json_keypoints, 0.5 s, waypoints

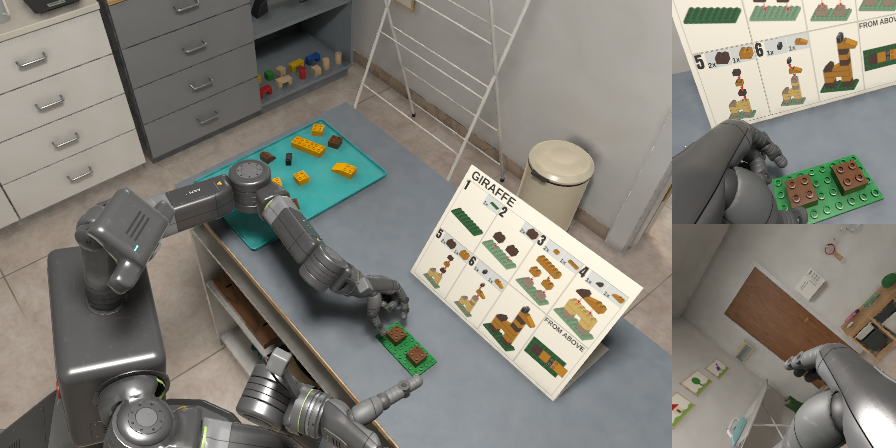R 450 -447 423, 99 -11 6, -12 -99 10, 96, tips 15 -12 123, 21 106 124, 4 106 125, -13 107 122, -28 104 102. L 591 -88 52, 15 -48 -87, -94 -33 1, 29, tips 15 -16 124, 15 -77 125, 6 -43 73, -10 -40 63, -21 -39 57. Base. Camera 220 -716 1174, 24 62 -75, 94 -35 0
{"right": {"points": [331.4, -434.3, 415.9, 457.1, -390.2, 417.3, 443.8, -504.8, 429.4], "thumb": [14.9, -12.1, 123.1], "index": [21.1, 105.7, 124.2], "middle": [3.9, 106.3, 125.3], "ring": [-12.6, 106.7, 121.6], "little": [-28.1, 104.4, 102.2]}, "left": {"points": [572.4, -30.6, 156.3, 567.5, -95.7, 52.6, 613.7, -79.6, 51.9], "thumb": [15.3, -16.2, 124.1], "index": [15.1, -76.6, 125.1], "middle": [6.5, -43.5, 73.3], "ring": [-9.8, -40.1, 62.9], "little": [-21.4, -39.1, 57.0]}, "base": [0.0, 0.0, 0.000]}

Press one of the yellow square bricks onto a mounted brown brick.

{"right": {"points": [331.7, -433.3, 416.3, 457.4, -389.2, 417.5, 444.0, -503.7, 429.7], "thumb": [14.9, -12.0, 123.1]}, "left": {"points": [502.5, 149.2, 179.5, 528.5, 86.4, 77.7, 563.5, 120.4, 77.3], "thumb": [15.0, -16.0, 124.1], "index": [15.5, -76.4, 125.1], "middle": [6.5, -43.3, 74.5], "ring": [-9.8, -40.2, 65.9], "little": [-21.3, -39.0, 59.3]}, "base": [-0.1, 0.2, 0.000]}
